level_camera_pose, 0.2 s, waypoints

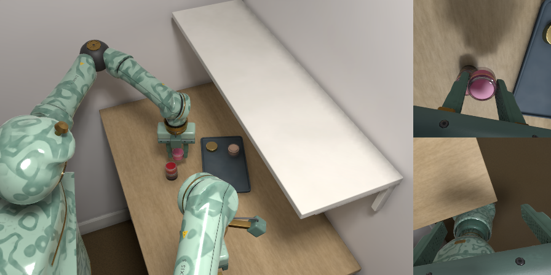R 5 710 329, 0 100 0, 24 0 -97, 110. L -84 950 802, -1 100 1, 100 1 0, 38. Base. Camera 1033, 1 74 68, 100 -1 0
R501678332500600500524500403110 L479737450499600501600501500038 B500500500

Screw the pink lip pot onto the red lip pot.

L478737450499600501600501500032
